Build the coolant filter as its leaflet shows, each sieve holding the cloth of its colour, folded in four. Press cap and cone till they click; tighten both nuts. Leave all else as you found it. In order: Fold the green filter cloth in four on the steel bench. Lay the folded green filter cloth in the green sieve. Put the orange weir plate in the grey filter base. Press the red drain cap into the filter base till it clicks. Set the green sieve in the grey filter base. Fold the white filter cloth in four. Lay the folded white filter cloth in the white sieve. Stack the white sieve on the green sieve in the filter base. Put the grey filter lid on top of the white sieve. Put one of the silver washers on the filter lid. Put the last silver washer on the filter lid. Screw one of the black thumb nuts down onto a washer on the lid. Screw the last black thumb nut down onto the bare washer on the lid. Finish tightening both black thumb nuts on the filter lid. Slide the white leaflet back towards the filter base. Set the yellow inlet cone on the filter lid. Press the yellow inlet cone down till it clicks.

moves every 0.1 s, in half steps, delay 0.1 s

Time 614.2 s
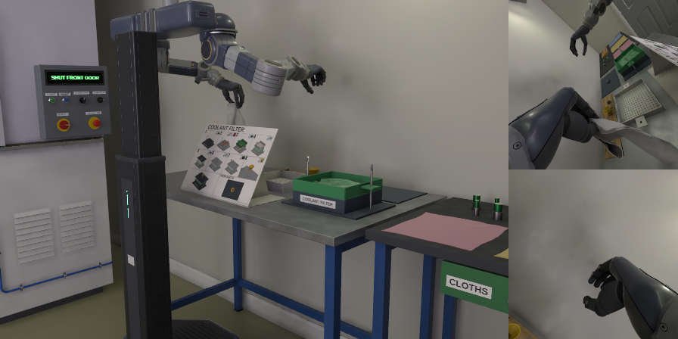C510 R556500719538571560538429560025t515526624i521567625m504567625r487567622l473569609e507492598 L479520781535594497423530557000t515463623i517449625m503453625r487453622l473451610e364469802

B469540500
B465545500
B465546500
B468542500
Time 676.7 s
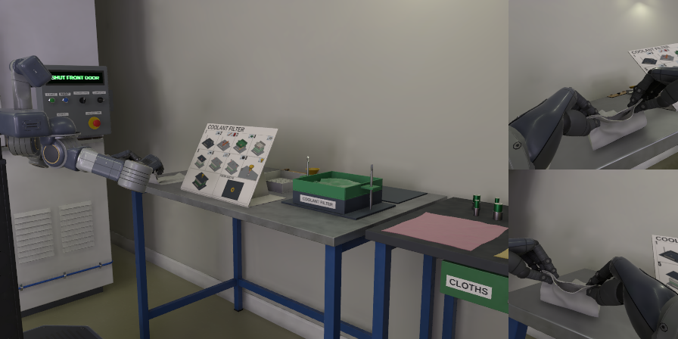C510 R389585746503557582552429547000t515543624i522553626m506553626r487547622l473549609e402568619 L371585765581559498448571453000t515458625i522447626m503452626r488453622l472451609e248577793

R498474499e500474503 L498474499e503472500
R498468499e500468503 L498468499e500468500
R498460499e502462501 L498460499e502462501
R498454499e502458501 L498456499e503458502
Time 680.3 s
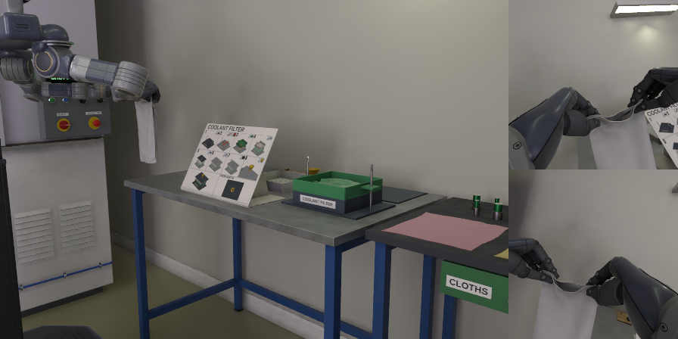C510 R388509746503557582552429548000t515543624i522553626m506553626r487547622l473549609e402492619 L371508765581559498448571453000t515457625i522447626m503452626r488453622l472451609e248500794

R498470499e497472500 L498472499e498470496
R498480499e497480500 L498480499e498478496
R498488499 L498486499e501488498
hold
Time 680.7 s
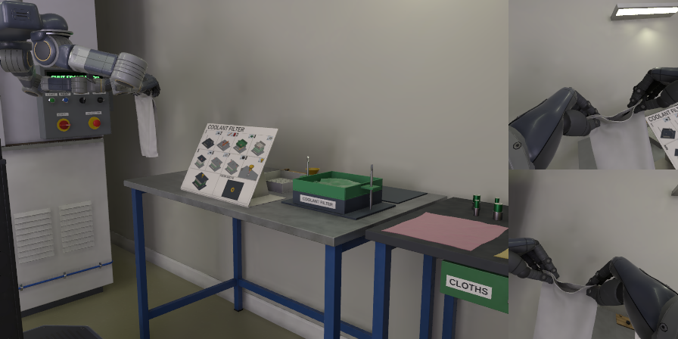C510 R389503746503557582552429547000t515543624i522553626m506553626r487547622l473549609e402486619 L371503765581559498448571453000t515457625i522447626m503452626r488453622l472451609e248493793

hold
R497496498
R497496498
hold
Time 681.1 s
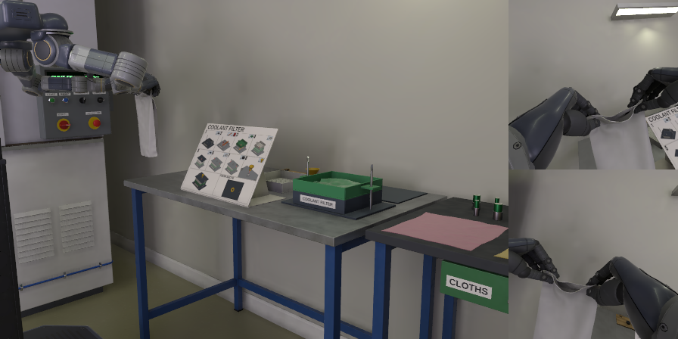C510 R389503746503557582552429548000t515543624i522553626m506553626r487547622l473549609e402485619 L371503765581559498448571453000t515457625i522447626m503452626r488453622l472451609e248493793

L497498498
Le496524489
Le489552476
Le490564467
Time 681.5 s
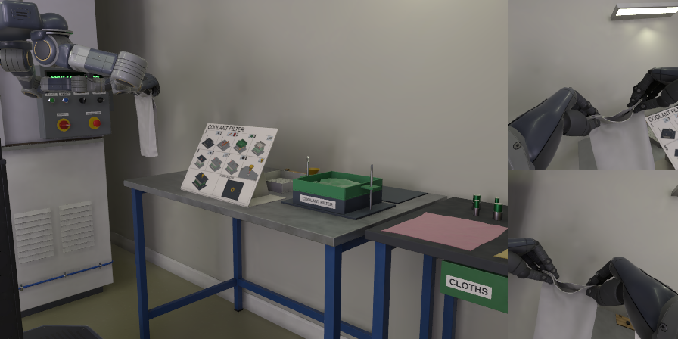C510 R389503746503557582552429547000t515543624i522553626m506553626r487547622l473549609e402485619 L371503765581559498448571453000t515457625i522447626m503452626r488453622l472451609e247498790

Le491566463
Le495564461
Le497558459
Le501554457
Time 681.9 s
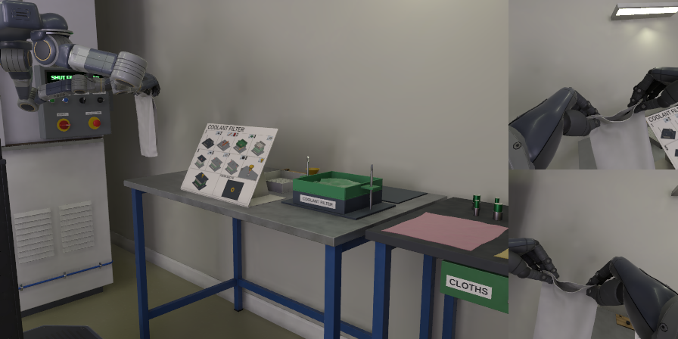C510 R389503746503557582552429548000t515543624i522553626m506553626r487547622l473549609e402485619 L371503765581559498448571453000t515457625i522447626m503452626r488453622l472451609e245509784

Le503552454
Re495516496 Le504542462
Re482546491
Re471566488
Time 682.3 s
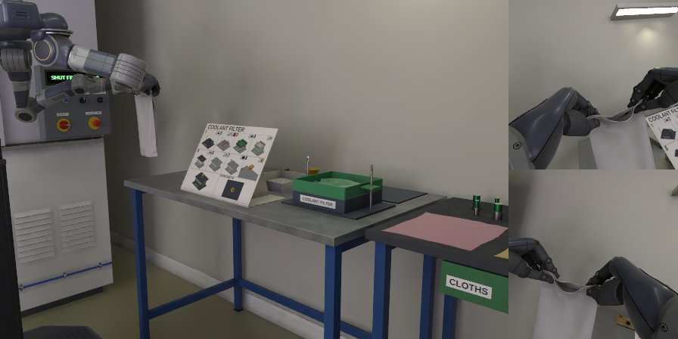C510 R388503746503557582552429548000t515543624i522553626m506553626r487547622l473549609e401486619 L371503765581559498448571453000t515457625i522447626m503452626r488453622l472451609e245520775

Re467572490
Re465568493
Re464564497
Re462560500
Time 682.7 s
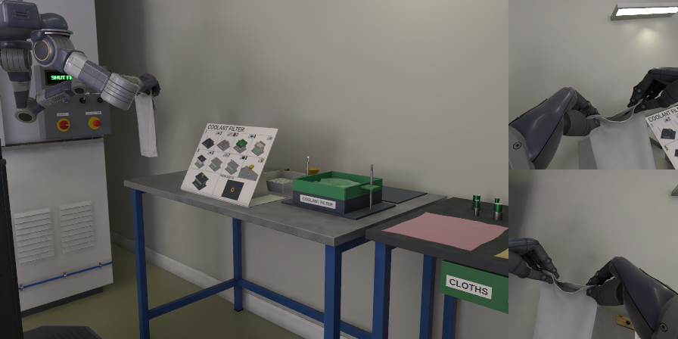C510 R389503746503557582552429547000t515543624i522553626m506553626r487547622l473549609e392505616 L371503765581559498448571453000t515457625i522447626m503452626r488453622l472451609e245521774

Re462556503
Re462552506
Re460550509
R498500499499500502500e466542511 L498498499499500502500
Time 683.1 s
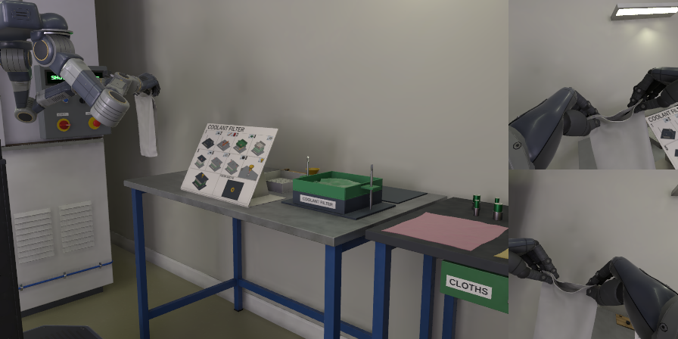C510 R389503746503557582552429547000t515543624i522553626m506553626r487547622l473549609e386514617 L371503765581559498448571453000t515457625i522447626m503452626r488453622l472451609e245521774

R499500502493500505500e497510513 L499500502492500507500
R502500504489500511500 L500500503489500511500
R501500506486500514500 L503498505487500513500
R503500505486502514500 L503500505488500516500
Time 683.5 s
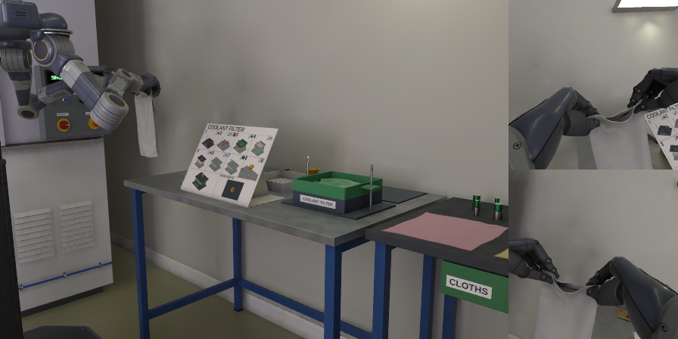C510 R389503747499562578556435551000t515544624i522553626m506553626r487547622l473549609e385517619 L371503765577563494444565449000t515457625i522447626m503452626r488453622l472451609e247517778

R502498504486502514500 L501500506488500516500t507456472
R502498504486500514500 L499498504486500514500
R502498504486500514500 L499498504486500514500
R502500504486500514500 L502500504486500514500
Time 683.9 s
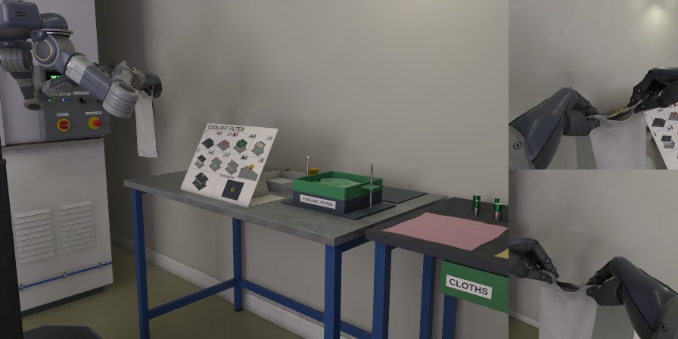C510 R390504748492570571563448558000t515544624i522553627m506553626r487547622l473549609e393508622 L372503767570571487437552442000t515457625i522447626m502452626r488453622l472451609e250508786

R502500504487500513500 L503500505486500514500
R503500505487500513500e528456517 L503500505488500516500
R502500507486500514500 L502500507488500516500
R502500504486500514500 L501502506486500514500
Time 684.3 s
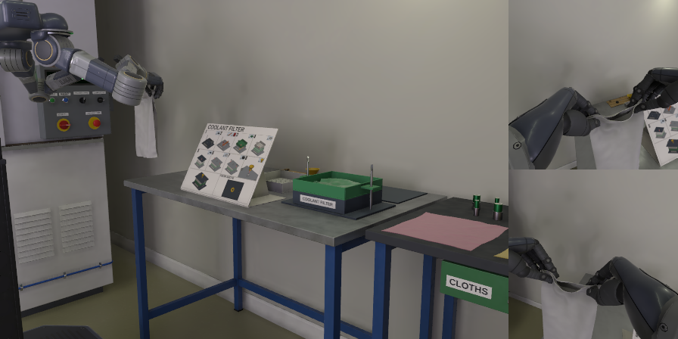C510 R390504749484575564568461562000t515544624i522553627m506553626r487547622l473549609e399499626 L373504768561577480431538438000t515457625i522447626m502451626r488453622l472451609e253500791

R502500504486502514500 L501500506487500513500
R502500504486502514500 L501500506487500513500e512462514
R502500504486500514500 L501500506488500516500
R502500504487500513500 L502500504489500514500
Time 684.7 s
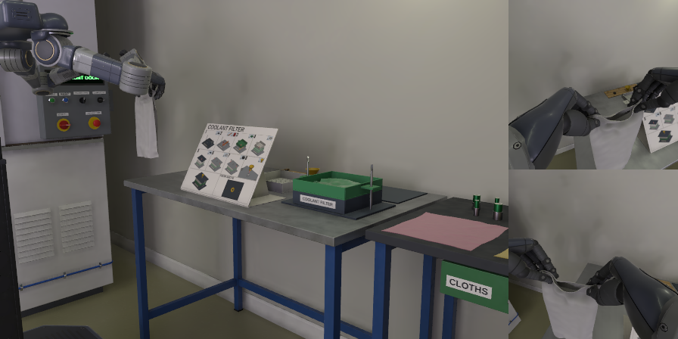C510 R391505750476579556572476565000t515544624i522553627m506553626r487547622l473549609e404491629 L373505769552580472428524435000t515457625i522447627m502451626r488453622l472451609e255492794

R500500503492500507500 L500500503493500509500
hold
hold
hold
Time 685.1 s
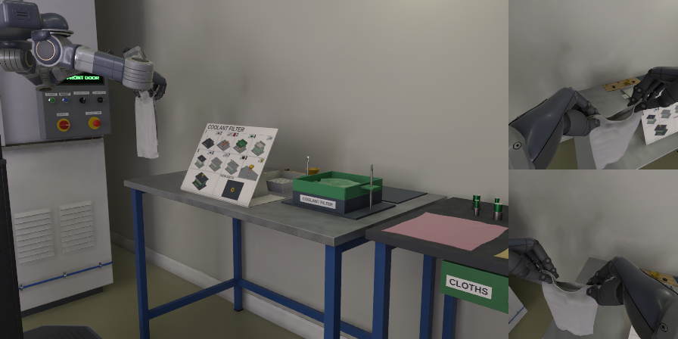C510 R391505751472581552573483566000t515544624i522554627m506553626r487547622l473549609e405487632 L373505770548582468427516434000t515457624i522446627m502451626r488453622l472451609e257488796

hold
hold
R500500497
hold
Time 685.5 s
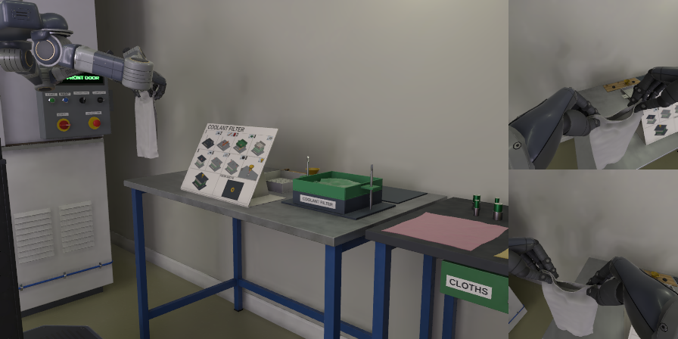C510 R391505751472581552573482566000t515544624i522554627m506553626r487547622l473549609e405487632 L373505770548582468427517434000t515457624i522446627m502451626r488453622l472451609e257488796

hold
hold
hold
L498498499
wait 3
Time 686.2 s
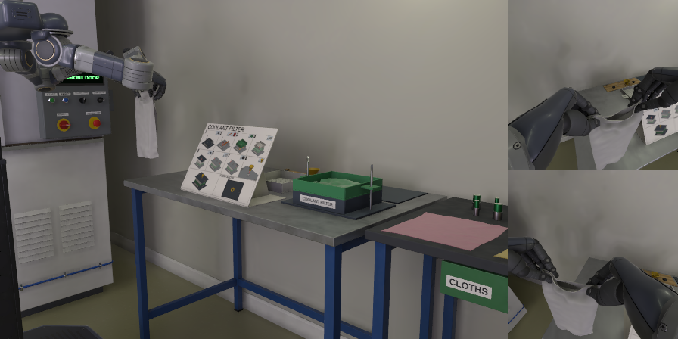C510 R391505750472581552573482566000t515544624i522554627m506553626r487547622l473549609e405487632 L373505770548582468427517434000t515457624i522446627m502451626r488453622l472451609e257488796

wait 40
R502500501494500508500e507480508 L500500500495500506500
R503500502487500513500 L503502502489500514500
R505500504486500514500 L503502505488500516500
R505502504486500514500 L503500505488500516500
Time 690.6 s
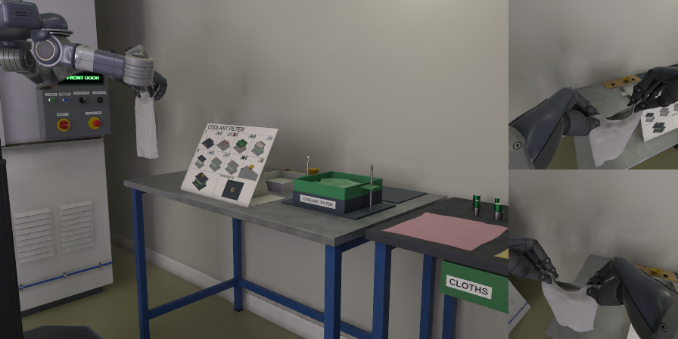C510 R391505751467582547574491567000t515544624i522554627m506553626r487547622l473549609e407483634 L374505770542583464426508433000t515457624i522446627m502451626r488453622l472451609e260485797

R503500502485500516500 L505500504486500517500
R503498502485500516500 L503500502488500516500
R503500502486500514500 L502500501488500516500
R503502502486500514500 L503500502488500516500e523482503
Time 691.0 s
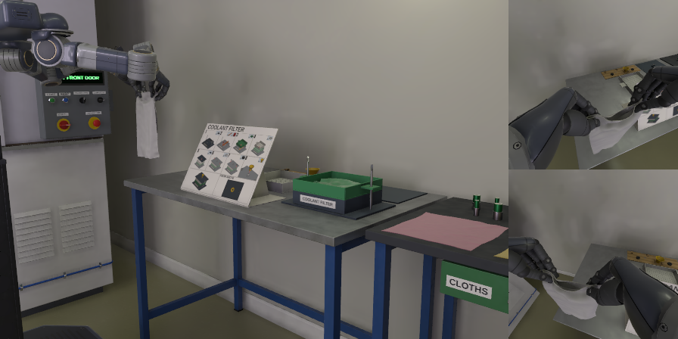C510 R392506752457582538574508567000t515544624i522554627m506553626r487547622l473549609e408480639 L375506771532584455426493433000t515457624i522446627m502451626r488453622l472451609e265481798

R503500502484500513500 L505500504488500516500
R505500504484500513500 L505502504486500517500
R505502504486500514500e503486525 L502502504486500517500
R503502502486500514500 L502502504488500516500
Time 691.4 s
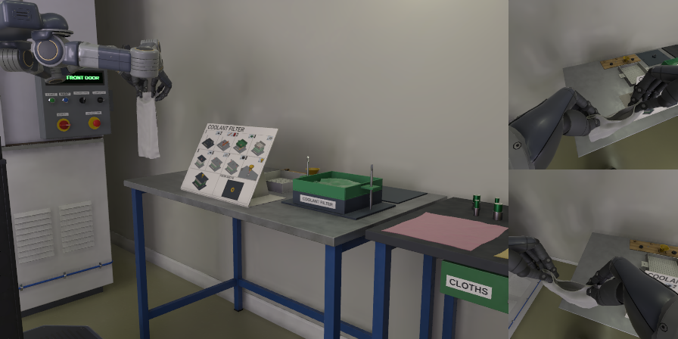C510 R393506752449581530573521565000t515544624i522554627m506553626r487547622l473549609e408478642 L375506772523582448428478434000t515457624i522446627m502451626r488453622l472451609e269479798

R503502502486500514500 L503500502488500516500
R503500502486500514500 L503500502489500514500
R502500501491500508500 L502500501493500509500
L497500500498500503500
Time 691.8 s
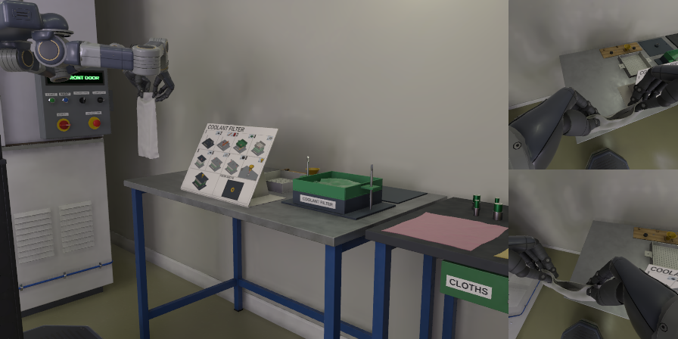C510 R394507753440577521569537562000t515544624i522554627m506553626r487547622l473549609e409476648 L376507773512579439431463438000t515457624i522446627m502451626r488453622l472451609e275477797

R498498496500500500500
L497498498
hold
R498500499
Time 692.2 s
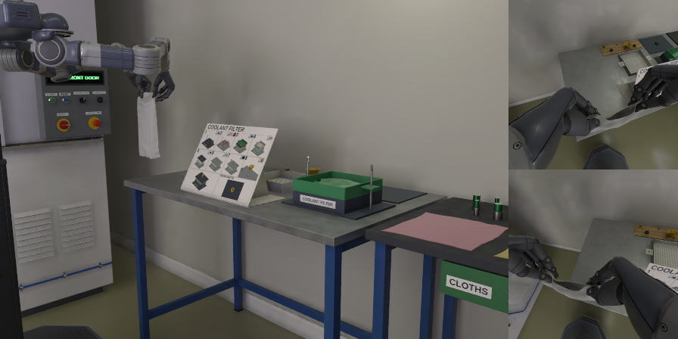C510 R394507753439577521569538562000t515544624i522554627m506553626r487547622l473549609e409476648 L376507773512578439431462438000t515457624i522446627m502451626r488453622l472451609e275477797

hold
hold
hold
hold
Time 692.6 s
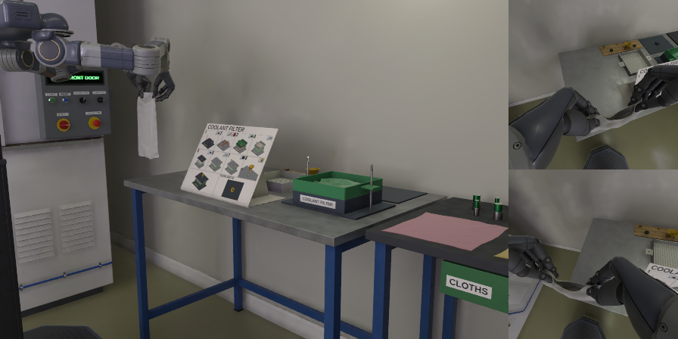C510 R394507753439577521569538562000t515544624i522554627m506553626r487547622l473549609e409476648 L376507773512578439432462438000t515457624i522446627m502451626r488453622l472451609e275477797

hold
hold
hold
hold
hold
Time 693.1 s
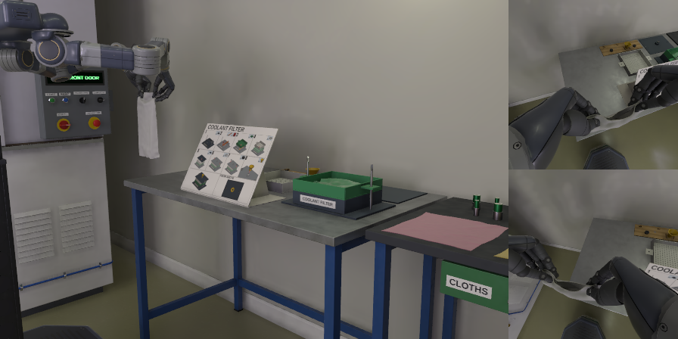C510 R394507753439577521569538562000t515544624i522554627m506553626r487547622l473549609e409476648 L376507773512578439432462438000t515457624i522446627m502451626r488453622l472451609e275477797

hold
hold
hold
hold
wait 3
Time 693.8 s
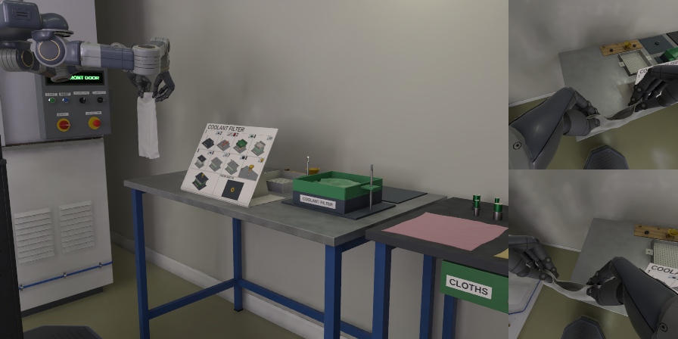C510 R394507753439577521569538562000t515544624i522554627m506553626r487547622l473549609e409476648 L376507773512578439432462438000t515457624i522446627m502451626r488453622l472451609e275477797

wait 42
B502499500
B508498500
B516496500
B525493500
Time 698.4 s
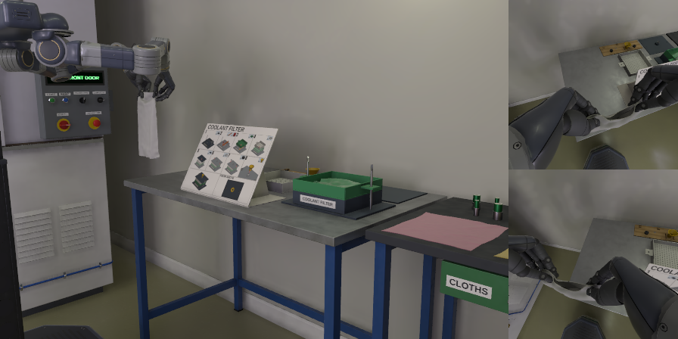C510 R394506753440577521569537562000t515544624i522554627m506553626r487547622l473549609e410476649 L377506773512578439431462438000t515457624i522446627m502451626r488453622l472451609e277477798

B532490500
B539488500
B544487500
B547487500
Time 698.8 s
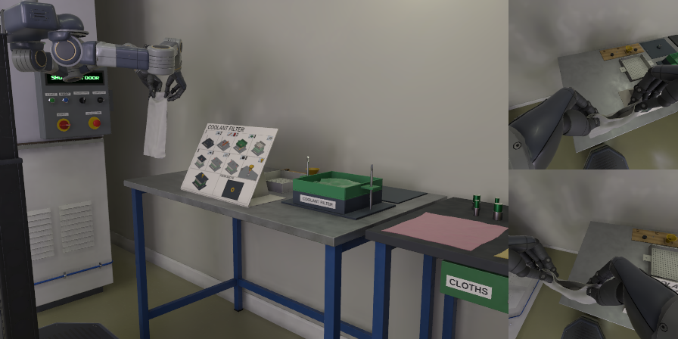C510 R408507760439577521569538562000t515544624i522554627m506553626r487547622l473549609e422476655 L390507780512578439432462438000t515457624i522446627m502451626r488453622l472451609e290477804

B548486499
B548486499
B547486500
B544487500
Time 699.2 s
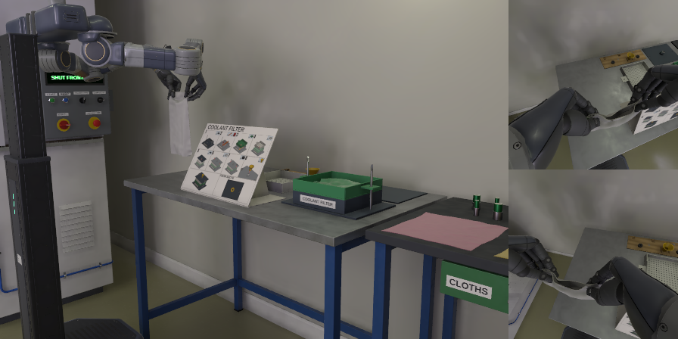C510 R428507770439577521569538562000t515544624i522554627m506553626r487547622l473549609e442476664 L410507789512578439431462438000t515457624i522446627m502451626r488453622l472451609e309477814

B539488500
B533490500
B527492500
B519495500
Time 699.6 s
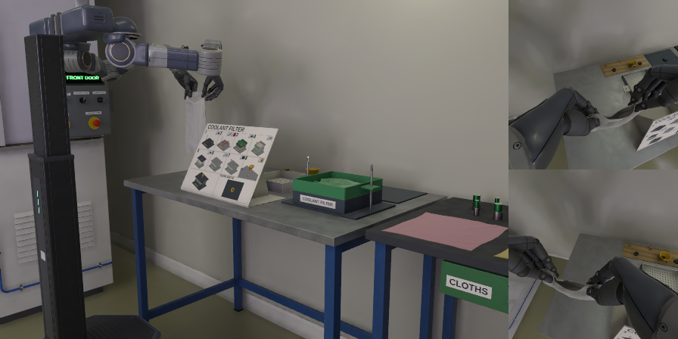C510 R446507778439577521569538562000t515544624i522554627m506553626r487547622l473549609e461476673 L429507798512578439432462438000t515457624i522446627m502451626r488453622l472451609e328477823

B510497500
B504496500
B502486500
B504472500
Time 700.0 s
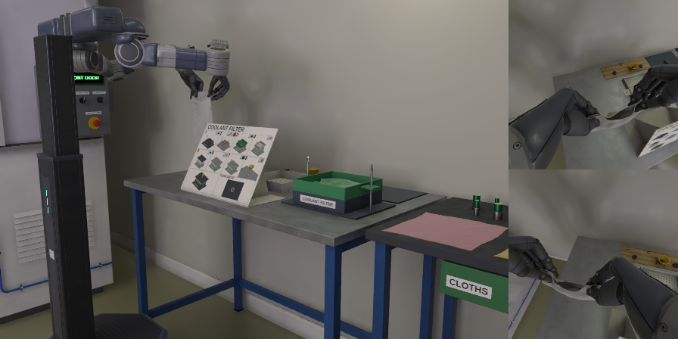C510 R450507780439577521569538562000t515544624i522554627m506553626r487547622l473549609e464476674 L432507799512578439431462438000t515457624i522446627m502451626r488453622l472451609e331477824

B506460500
B508455500
B507457500
B506467500
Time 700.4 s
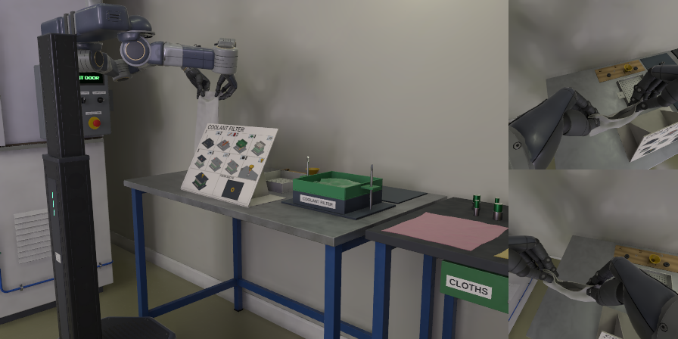C510 R462507770440577521569537562000t515544624i522554627m506553626r487547622l473549609e476476664 L444507789512578439431462438000t515457624i522446627m502451626r488453622l472451609e344477814

B503482500
B504494500
B512494500
B524486500
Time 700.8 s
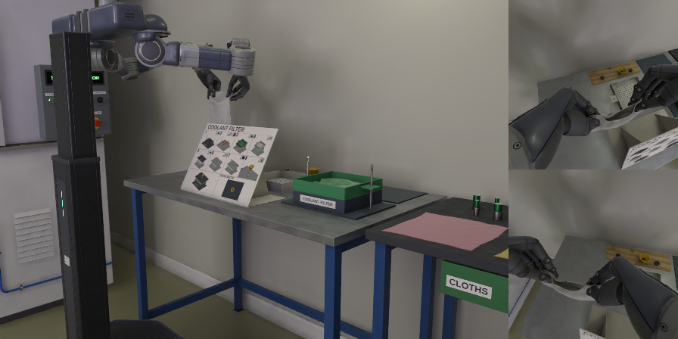C510 R471507763439576521569538562000t515544624i522554627m506553626r487547622l473549609e485476659 L453507782512579439432462438000t515457624i522446627m502451626r488453622l472451609e351477808

B534479500
B538475499
B537475498
B531479498
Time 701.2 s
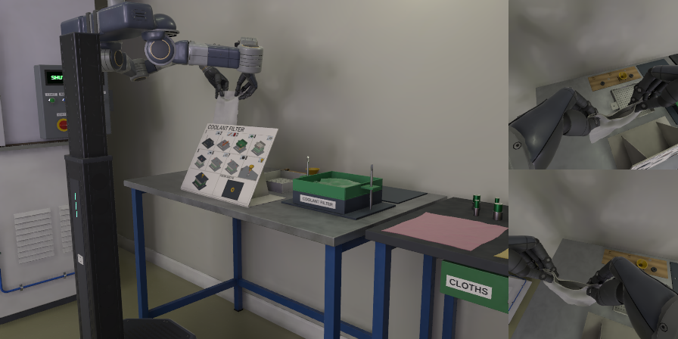C510 R489507767439577521569538562000t515544624i522554627m506553626r487547622l473549609e504476662 L471507786512578439431462438000t515457624i522446627m502451626r488453622l472451609e373477812

B521486500
B508494501
B503495501
B505486500
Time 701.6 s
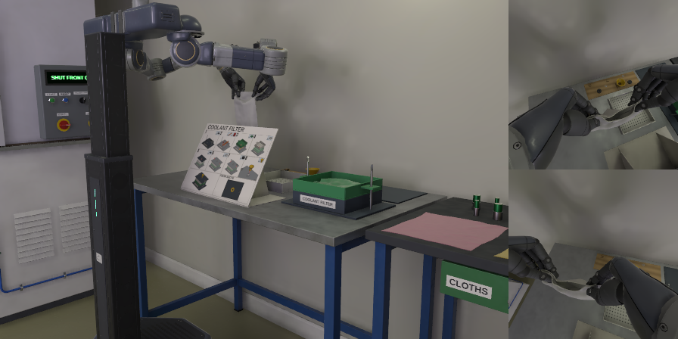C510 R499507768439576521569538562000t515544624i522554627m506553626r487547622l473549609e511476663 L481507787511578439431462438000t515457624i522446627m502451626r488453622l472451609e378477813

B511473500
B516462499
B521454499
B524447499
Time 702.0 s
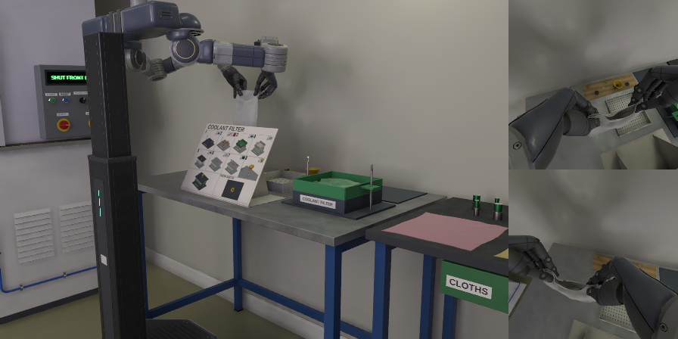C510 R505506764440577521569537562000t515544624i522554627m506553626r487547622l473549609e521476658 L488506783512578439431462438000t515457624i522446627m502451626r488453622l472451609e390477808

B525444500
B525443500
B524444500
B523446500
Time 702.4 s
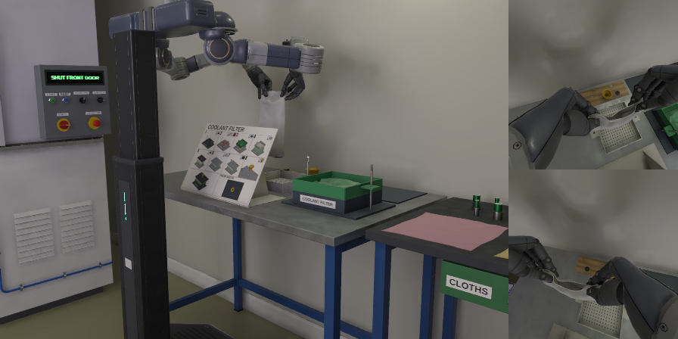C510 R532507752439577521569538562000t515544624i522554627m506553626r487547622l473549609e546476647 L515507771512578439431462438000t515457624i522446627m502451626r488453622l472451609e413477797

B521451500
B518458499
B514467499
B510477500
